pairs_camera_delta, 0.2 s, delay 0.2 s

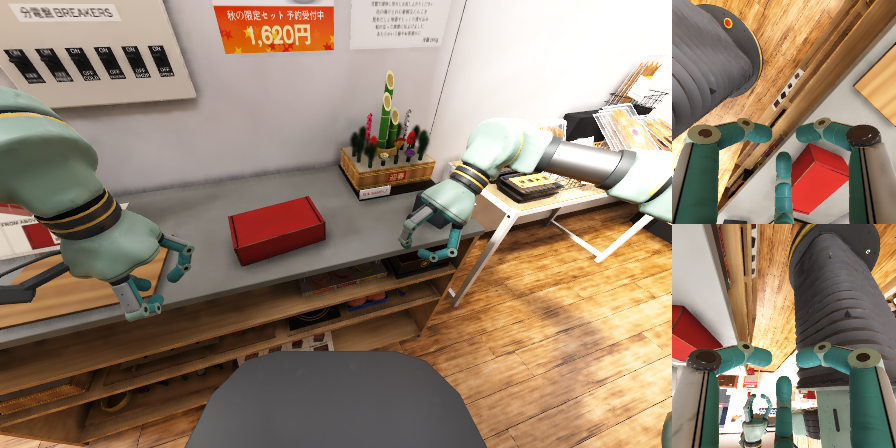R 147 50 469, -54 78 30, 10 42 -90, 30, tips 0 -23 133, 20 11 132, -20 11 132. L -274 103 368, -1 71 71, -99 -10 8, 30, tips 0 23 133, 20 -11 133, -20 -12 133. Base. Head 0 42. Camera 498, 0 -74 -67

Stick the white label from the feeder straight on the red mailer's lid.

R: position x=+25 y=-29 z=+37 rotation rx=+18.4 ry=-21.2 rz=+10.7 grip=+1 thumb thumb_x=+0 thumb_y=+0 thumb_z=+0 index index_x=+0 index_y=+0 index_z=+0 middle middle_x=+0 middle_y=+0 middle_z=+0 | L: position x=+0 y=+0 z=+0 rotation rx=+0.1 ry=+0.0 rz=+0.0 grip=+1 thumb thumb_x=+0 thumb_y=+0 thumb_z=+0 index index_x=+0 index_y=+0 index_z=+0 middle middle_x=+0 middle_y=+0 middle_z=+0 | base forward=+0 left=+0 turn_left=+0.0
